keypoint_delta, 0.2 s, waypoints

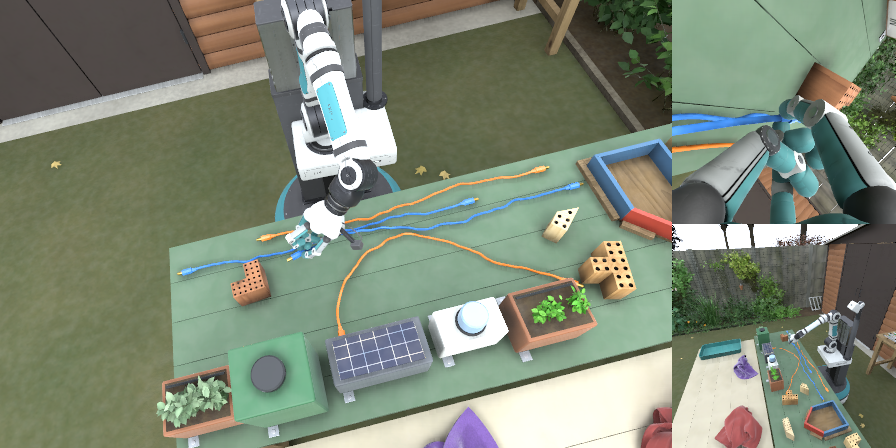R -175 954 447, -59 73 -36, -81 -56 19, 28, tips 0 30 96, 9 -6 147, 16 22 108, -8 5 147, 16 4 113. Base. Camera 1028, -9 88 47, 100 10 0

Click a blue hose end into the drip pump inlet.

R508488497507493487529510473t500498505i489506493m500501500r509491493l503502494
